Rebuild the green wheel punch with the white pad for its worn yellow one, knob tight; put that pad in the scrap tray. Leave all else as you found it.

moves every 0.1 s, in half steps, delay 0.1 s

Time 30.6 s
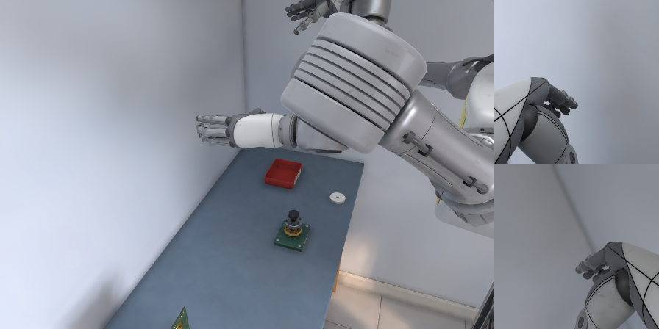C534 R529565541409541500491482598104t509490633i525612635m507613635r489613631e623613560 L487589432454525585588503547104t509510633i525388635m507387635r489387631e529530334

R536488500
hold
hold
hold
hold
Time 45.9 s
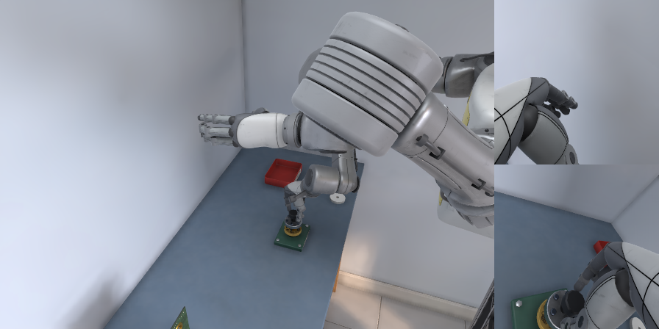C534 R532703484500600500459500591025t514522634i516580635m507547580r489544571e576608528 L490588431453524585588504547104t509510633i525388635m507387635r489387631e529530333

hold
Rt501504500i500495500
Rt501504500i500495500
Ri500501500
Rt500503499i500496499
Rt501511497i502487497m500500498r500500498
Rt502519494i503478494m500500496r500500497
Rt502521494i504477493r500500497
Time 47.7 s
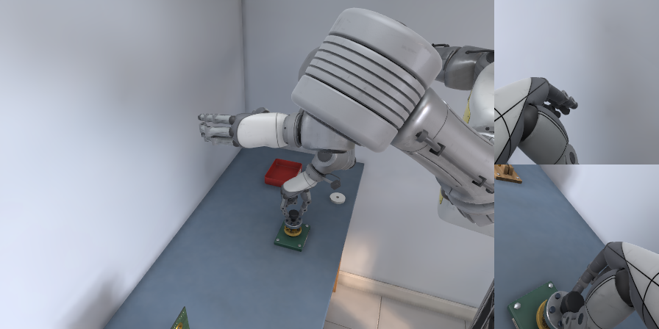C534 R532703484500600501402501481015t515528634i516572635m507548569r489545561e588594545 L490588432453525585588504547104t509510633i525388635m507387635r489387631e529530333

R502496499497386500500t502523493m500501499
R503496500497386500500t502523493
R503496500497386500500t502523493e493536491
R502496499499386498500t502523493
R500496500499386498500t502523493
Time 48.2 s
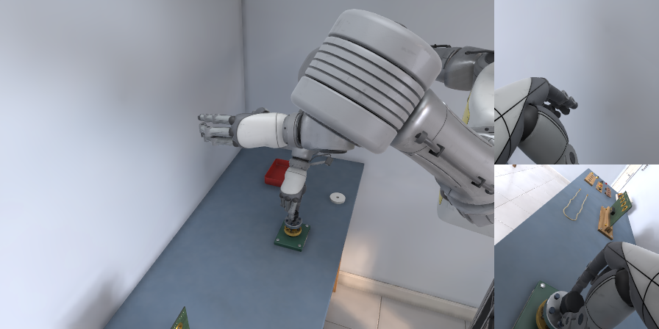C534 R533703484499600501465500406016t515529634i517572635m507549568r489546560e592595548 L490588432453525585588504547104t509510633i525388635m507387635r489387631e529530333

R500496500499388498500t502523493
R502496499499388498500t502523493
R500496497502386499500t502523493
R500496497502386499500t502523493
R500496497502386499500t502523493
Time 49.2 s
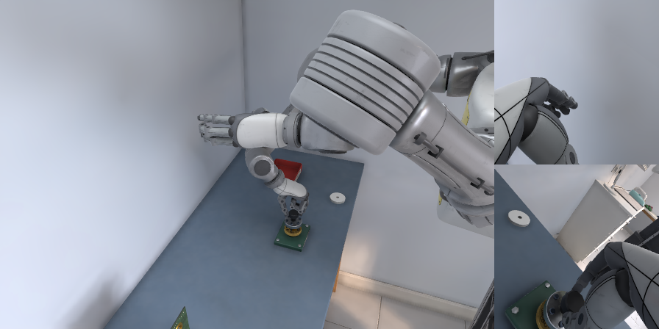C534 R532703484500600499600500508016t515529634i517572635m507549567r489546560e566601512 L490588432453524585588504547104t509510633i525388635m507387635r489387631e529530333

R502496496501388502500t502523493
R503496498500394500500t502523493e486472473
R503496498502406499500t502522493e493476485
R503496498500434500500t502523493
R503496498500468500500t503523493
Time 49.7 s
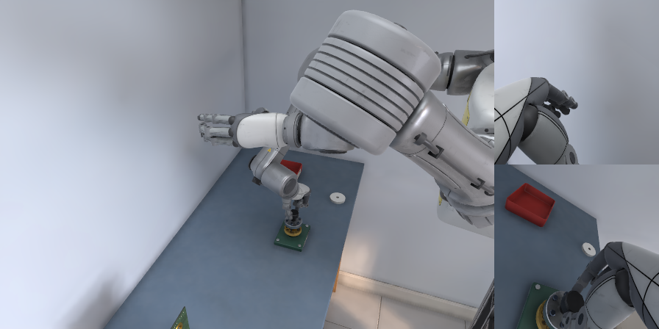C534 R532703484501600500555500584016t515529634i517572635m507549567r489546560e561594504 L490588431453524585588504547104t509510633i525388635m507387635r489387631e529530333

Rt503523493
Rt503522493
Rt503522493
R502498499501508502500t502511497i501489497
R502498499501524502500t500499500i500499500
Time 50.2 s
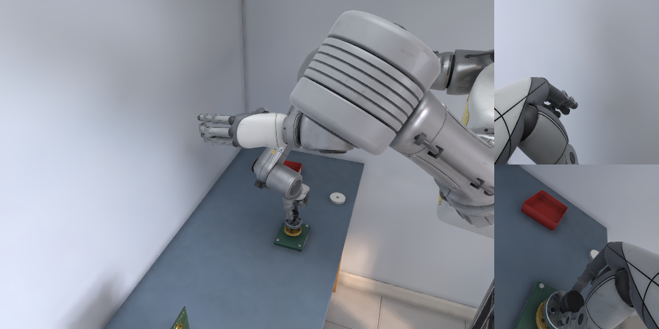C534 R532703484501600500549500587016t515529634i517573635m507549567r489546560e561593504 L490588432453525585588504547104t509510633i525388635m507387635r489387631e529530333

R503498500498552501500i500501500
R503498500498584501500t500499500
R504500502498606501500t500499500
R503500500500614500500t500499500i500500499
R504498502500616500500t499496500i500503500
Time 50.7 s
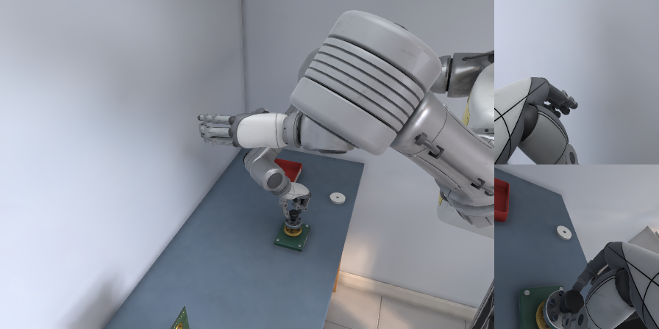C534 R532703484500600500591500541019t515527634i517576635m507549567r489546560e563600508 L490588432453525585588504547104t509510633i525388635m507387635r489387631e529530333

R506498501498616501500
R504498502498614501500
R504500502498616501500t500498500m500499505r500498505
R504500502498616501500m500498508r500497507e560516583
R506498501498616501500i499500500m500499509r500498508
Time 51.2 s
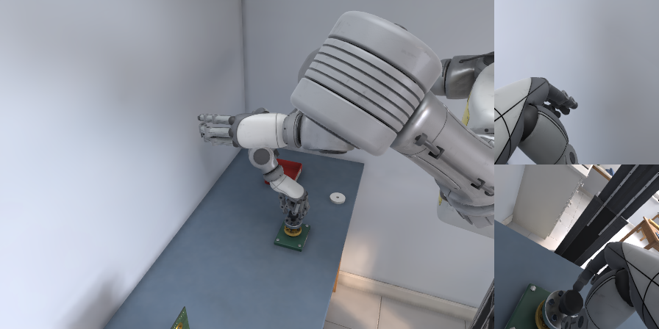C534 R532703484501600501582500442024t514523634i517578635m507548570r489545563e573610523 L490588431453524585588504547104t509510633i525388635m507387635r489387631e529530333

R504498499500614503500m500500507r500499506
R504498499498614504500i499501500m500500505r500500504
R504498499498616504500
R506498501498616504500r500500501
R504498499500616503500r500500501
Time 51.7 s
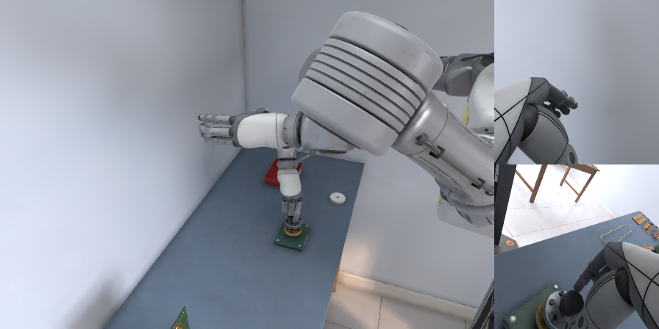C534 R532703484501600501493501400024t514523634i516579635m507547580r489543571e592610544 L490588432453524585588504547104t509510633i525388635m507387635r489387631e529530333

R502498496500614503500
R501496489497614502500
R503494488497614502500e391358415 Le497500502
R501492494500614503500e403398408
R501496507505616503500e444472438
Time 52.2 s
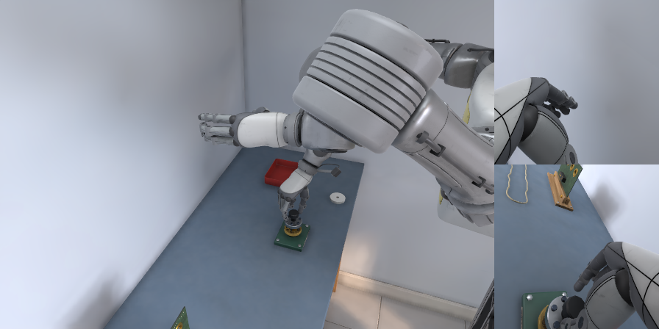C534 R532703482501600497411500454026t514521634i516579635m507547580r489543571e585586542 L490588432453525585588504547104t509510633i525388635m507387635r489387631e529530333

R506500511507616502500e482538481
R510500510506616501500e507586505
R512502506504614499500t500503500e516616508
R510500503504614499500t500501500
R508500497504606499500
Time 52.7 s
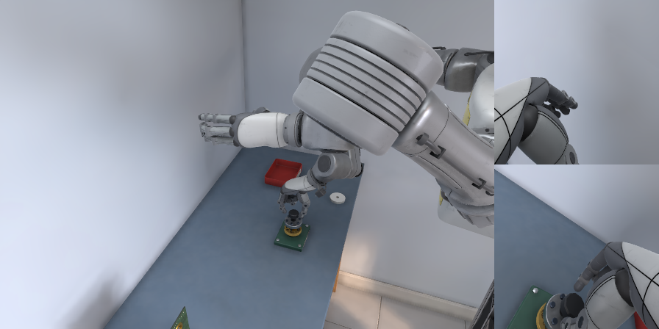C534 R532703484500600498415501553024t514523634i516580635m507547580r489543571e581596537 L490588432453525585588504547104t509510633i525388635m507387635r489387631e529530333

R503496495504594499500e475556451
R503496495504566499500
R504496499504530499500
R506498501
hold
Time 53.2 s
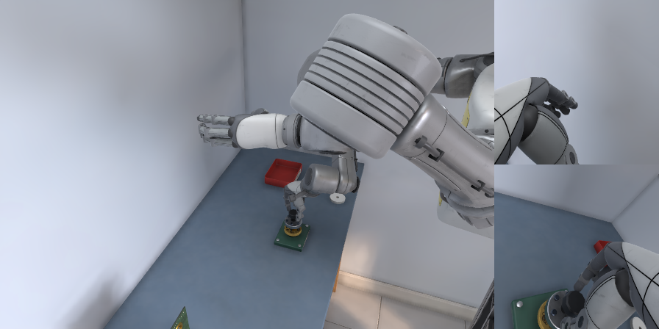C534 R532703484500600500459500591024t514523634i516580635m507547580r489543571e578609529 L489588431453524585588504547104t509510633i525388635m507387635r489387631e529530333

R503498500500500500500
hold
hold
Rt500503500i500496500
Rt501504500i500495500
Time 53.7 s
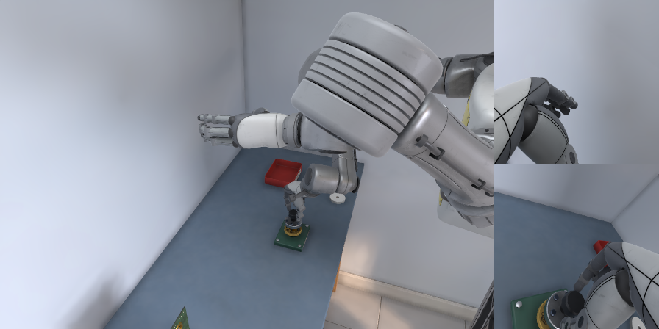C534 R532703484500600500459500591024t514523634i516579635m507547580r489543571e577609529 L490588431453524585588504547104t509510633i525388635m507387635r489387631e529530333

Ri500495500
Rt501504500i500495500
Ri500494500
Rt500500501i500499500
Rt500507499i501491498m499500499r500500499
Rt501516496i502483495m500500497r500500497
Rt502522493i504476492m500500496
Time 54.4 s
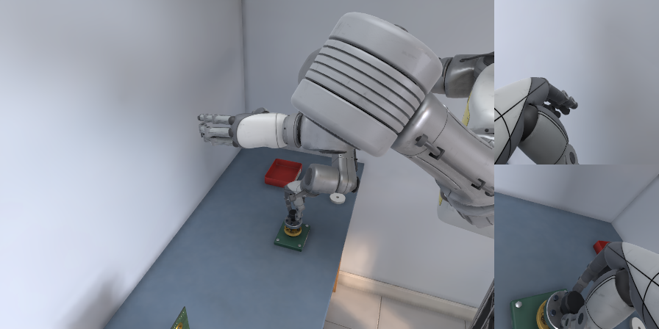C534 R532703484500600500459500591016t515528634i516574636m507547579r489543571e577609529 L490588431453524585588504547104t509510633i525388635m507387635r489387631e529530333

Rt502521493r500500497
R504498499500486500500t502522493i504476492m500500497r500500497
R503496500500460500500t502522493m500500497r500500497e506474518
R502496499500430500500t502522494m500500497r500500497
R503496500498404501500t502522493i502476492m500500497r500501497e523448543
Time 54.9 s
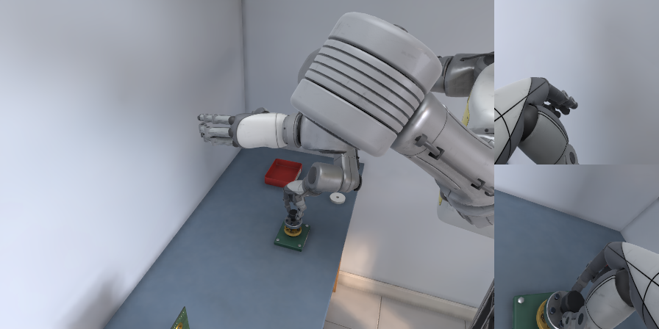C534 R532703484501600500443500582015t515529634i518573635m507547574r489543566e578607530 L490588432453524585588504547104t509510633i525388635m507387635r489387631e529530333

R503496500498390501500t502522493m500500497r500501497
R503496500498386501500t502522493m500500497r500501497e538446552
R503496500498386501500t502523493m500500497e554468559
R503496500497386500500t502523494m500501498r500501498
R503496500497386500500t502523493m500501498
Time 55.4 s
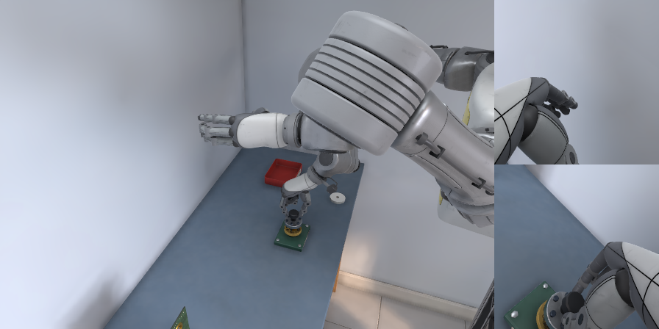C534 R532703484500600501400500500015t515528634i516572635m507547569r489545562e586596542 L490588432453524585588504547104t509510633i525388635m507387635r489387631e529530333

R501496502497386500500t502523493m500501499r500502499
R501496502498386501500t502523493i504478493
R501496502497386500500t502523493
R501496502499386498500t502523493e486530485
R500496500499386498500t502524493
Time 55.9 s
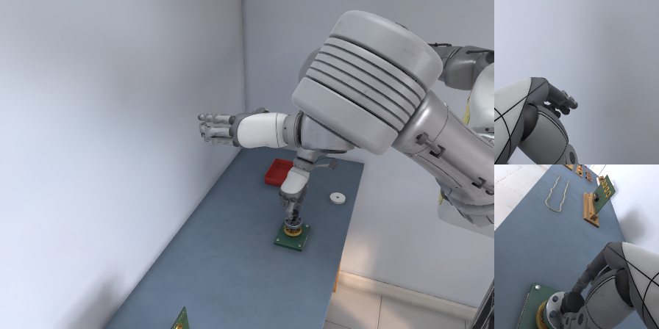C534 R533703484500600501447500415016t515528634i517572635m507548568r489547560e593594548 L490588432453525585588504547104t509510633i525388635m507387635r489387631e529530333

R500496500499386498500t502523493
R500496500499386498500t502523493
R499496498499388498500t502523493
R499496498500386500500t502523493
R499496498502386499500t502523493
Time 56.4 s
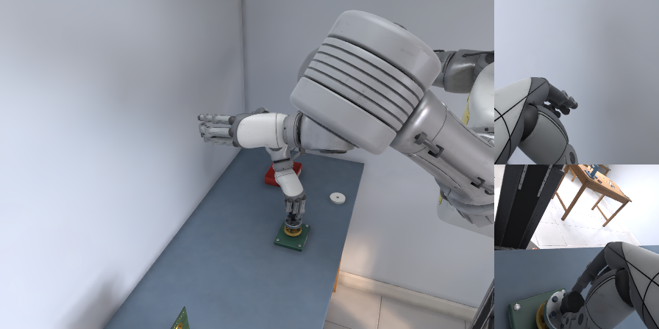C534 R533703484500600500544500410016t515528634i517572635m507548568r489547560e581600536 L490588432453525585588504547104t509510633i525388635m507387635r489387631e529530333

R499496498502386499500t502523493
R499496498502386499500t502523493
R500496497502388499500t502523493e459506418
R499496496503386500500t502523493
R500496497501386502500t503523493e473490443
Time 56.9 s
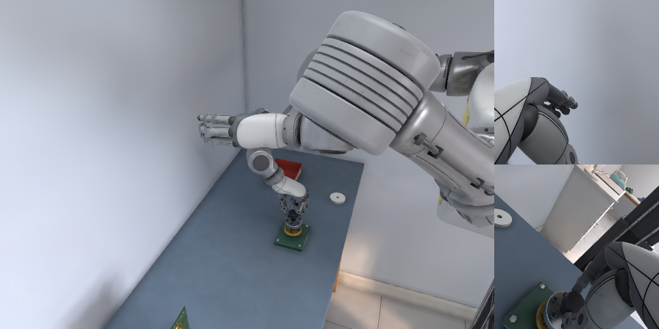C534 R532703485500600500599500489016t515528634i517572635m507548568r489547560e567601515 L490588431453524585588504547104t509510633i525388635m507387635r489387631e529530333

R502496496500386500500t503523493
R502496496500386500500t503523493e479476460
R501496494503394500500t503523493e485472468
R501496494501406502500t503523493
R502496496500434500500t503523493
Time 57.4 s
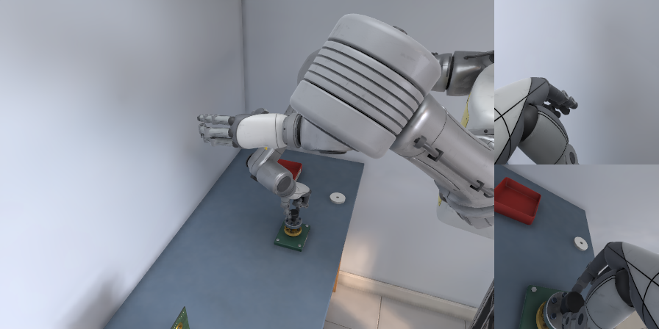C534 R532702484500600500565500576016t515528634i517572635m507548568r489547560e561595505 L489588431453524585588504547104t509510633i525388635m507387635r489387631e529530333

R502496496500466500500t503523493
Rt503523493
Rt503523493
Rt503523493
R503498498498510501500t501512497i501488497
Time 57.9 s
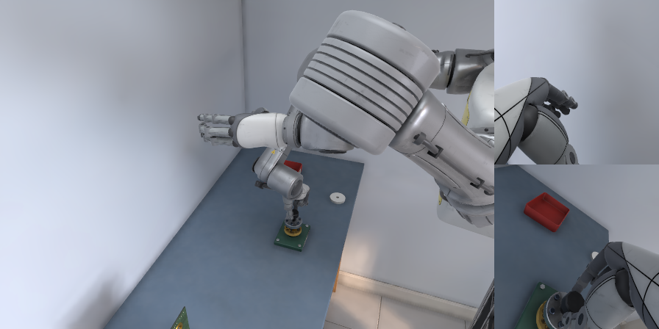C534 R532702484500600501546499589015t515528634i517572636m507548568r489547560e560591502 L490588432453525585588504547104t509510633i525388635m507387635r489387631e529530333

R503498498498524501500t500499500i500499500
R504498499498552501500i500501500
R504498499500584500500t500499500
R504500499500608500500t500499500
R503500500498616501500t500499500i500500499
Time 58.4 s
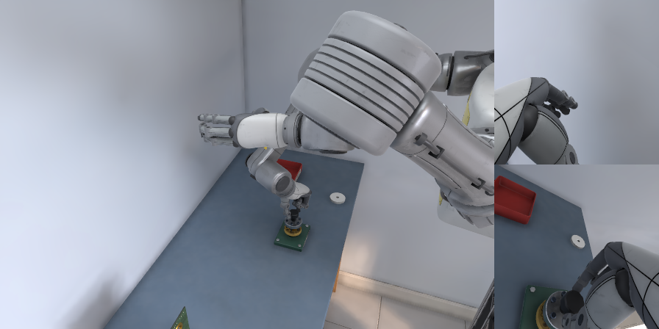C534 R532702484500600501580500560018t515527634i517575636m507548568r489547560e562596505 L490588431453524585588504547104t509510633i525388635m507387635r489387631e529530333

R504500502498616501500t499495500i500503500m500500501
R504498502498614501500i499505499m500499506r500498505
R506498501498614501500r500497507
R506498501498616501500i500501500m500500507r500497507
R504500502498616501500m499500506r500499506
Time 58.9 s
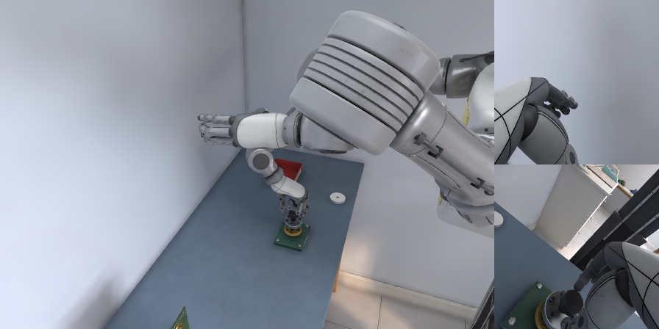C534 R532702484500600501593500462025t514522634i516580635m507547573r489544566e570607518 L490588431453524585588504547104t509510633i525388635m507387635r489387631e529530333

R504500502498616501500i500499500m499500505e569512588
R506500501498616501500m500500504r500500503
R504498499497616502500m500500502
R504498499498616504500
R504496499500614503500
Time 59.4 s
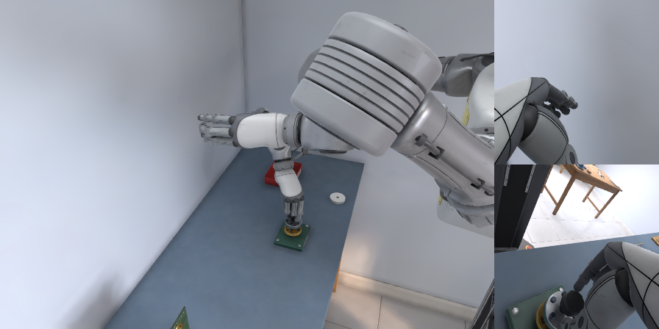C534 R532703484501600501515501401025t514522634i516579635m507547580r489543571e587609540 L490588432453524585588504547104t509510633i525388635m507387635r489387631e529530333

R504496499500616503500
R502498496500616503500
R503498490498614504500
R501494489498614504500e407372430 Le497500502
R499492496498614504500e418414424
